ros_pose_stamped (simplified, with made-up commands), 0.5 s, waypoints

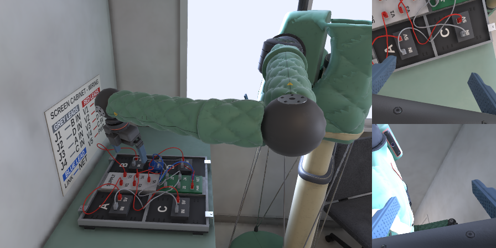R 243 -188 1178, 20 47 86, 98 -15 -14, 110. L 432 677 1197, -1 -29 -96, -100 6 -1, 110. Base. Camera -109 1272 1664, 44 -80 -41, -87 -48 1
right_pose: {position: {x: 0.2434, y: -0.1878, z: 1.1784}, orientation: {x: -0.238, y: -0.114, z: -0.719, w: 0.643}}
right_gripper: {position: 0.1100}
left_pose: {position: {x: 0.4316, y: 0.6766, z: 1.1968}, orientation: {x: 0.677, y: -0.721, z: 0.103, w: 0.106}}
left_gripper: {position: 0.1100}
base: {forward: 0.0000, left: 0.0000, turn_left: 0.000}

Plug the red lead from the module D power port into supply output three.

right_pose: {position: {x: 0.2422, y: -0.1882, z: 1.1786}, orientation: {x: -0.238, y: -0.113, z: -0.719, w: 0.643}}
left_pose: {position: {x: 0.3828, y: 0.7114, z: 1.2388}, orientation: {x: 0.770, y: -0.630, z: 0.077, w: 0.060}}
